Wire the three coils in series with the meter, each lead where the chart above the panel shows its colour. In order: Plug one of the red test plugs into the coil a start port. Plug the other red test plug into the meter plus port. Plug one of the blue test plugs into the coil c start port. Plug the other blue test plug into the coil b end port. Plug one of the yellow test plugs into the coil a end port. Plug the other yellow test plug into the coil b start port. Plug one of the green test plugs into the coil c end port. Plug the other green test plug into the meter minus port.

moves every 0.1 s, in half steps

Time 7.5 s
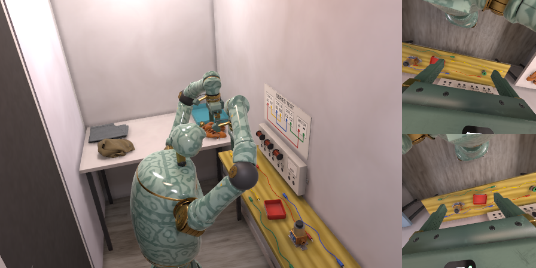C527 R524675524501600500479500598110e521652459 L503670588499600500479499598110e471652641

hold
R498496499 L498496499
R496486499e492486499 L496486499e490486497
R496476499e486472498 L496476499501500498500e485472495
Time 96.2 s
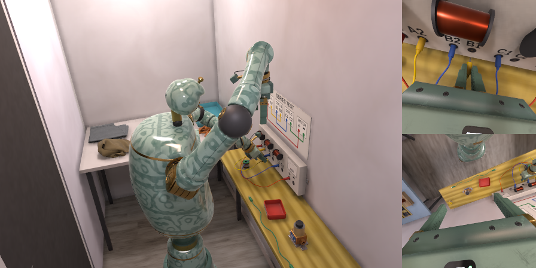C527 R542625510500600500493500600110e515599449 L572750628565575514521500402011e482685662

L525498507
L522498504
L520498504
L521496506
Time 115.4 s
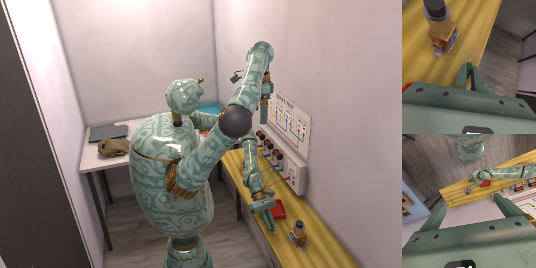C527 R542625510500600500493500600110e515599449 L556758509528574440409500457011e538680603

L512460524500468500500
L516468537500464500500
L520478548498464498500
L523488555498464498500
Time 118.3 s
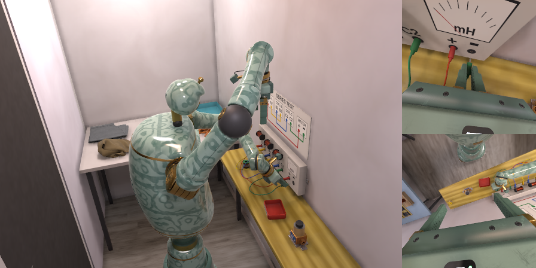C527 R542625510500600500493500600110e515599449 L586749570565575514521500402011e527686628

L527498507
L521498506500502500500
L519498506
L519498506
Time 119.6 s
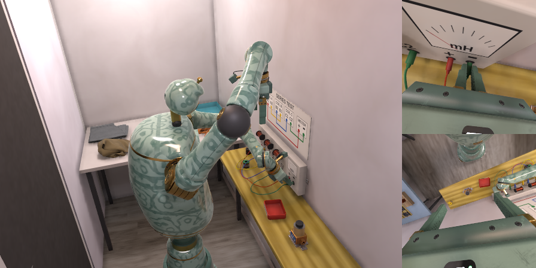C527 R541625510501600500493500600110e515599449 L592749572563577512519500402011e528684627

L528496511
hold
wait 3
L513496506
L506498503
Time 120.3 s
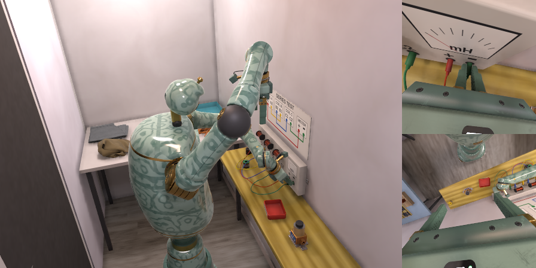C527 R542625510501600500493500600110e515599449 L593749572563576513520500402011e528684627

L500498500
L496500499
hold
L496500499
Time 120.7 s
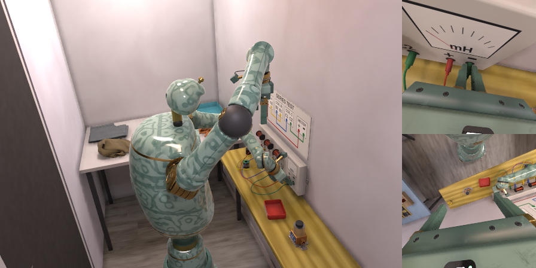C527 R542625510500600500493500600110e515599449 L593749572565575513520500402011e528685627

hold
hold
L494500499500500500510
hold
L498498500
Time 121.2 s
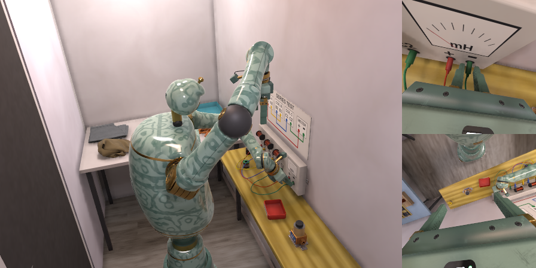C527 R542625510500600500493500600110e515599449 L592749572565575513520500402021e528685627

hold
L494492499500500500503
L483478495
L469464492500500500506
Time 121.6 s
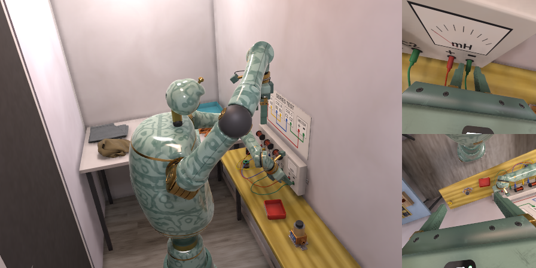C527 R542625510500600500493500600110e515599449 L589746571565575513520500402030e527684628

L455456490
L447446488500500500540e499474514
L443434488e502468513
L450434487e505470507
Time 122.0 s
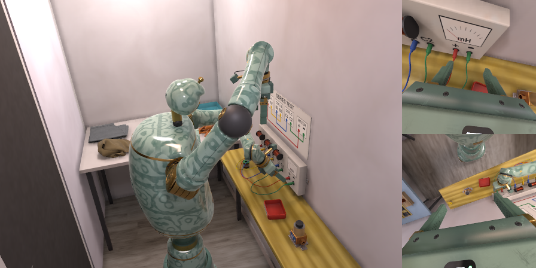C527 R542625510500600500493500600110e515599449 L578733569565575513520500402070e527679631

L461448491
L476470496
L492488499
hold
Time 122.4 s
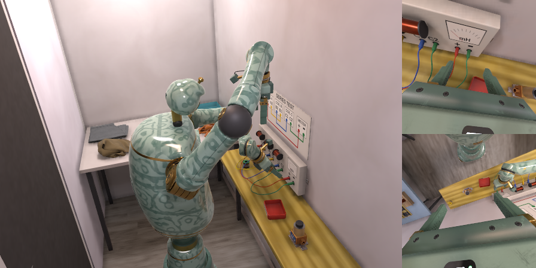C527 R542625510500600500493500600110e515599449 L574728568565575513520500402070e528676632

L500498500
L498498500
hold
hold
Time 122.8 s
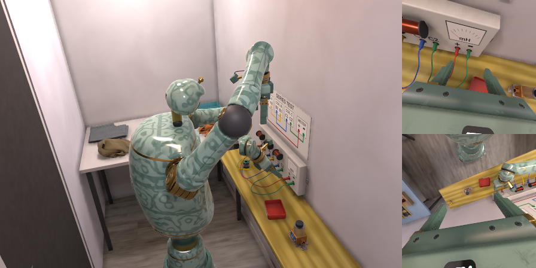C527 R542625510500600500493500600110e515599449 L574728568565575513520500402070e528676632

hold
hold
hold
hold
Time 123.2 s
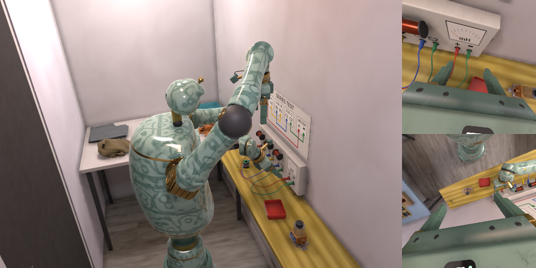C527 R542625510500600500493500600110e515599449 L574728568565575513520500402070e528676632

done
